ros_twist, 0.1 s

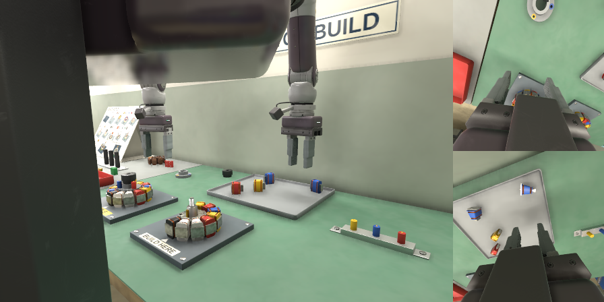R 462 -325 104, -1 1 -100, -69 -72 0, 37. L 562 105 111, 0 0 -100, -32 -95 0, 71. Base. Camera -258 -197 259, 98 10 -17, 9 -100 -2

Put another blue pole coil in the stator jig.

right_twist: {linear: {x: 0.101, y: -0.124, z: -0.060}, angular: {x: 0.01, y: 0.04, z: -0.54}}
right_gripper: {position: 0.037}
left_twist: {linear: {x: 0.000, y: 0.000, z: 0.000}, angular: {x: 0.00, y: 0.00, z: 0.00}}
left_gripper: {position: 0.071}
cmd_vel: {linear: {x: 0.000, y: 0.000}, angular: {z: 0.00}}
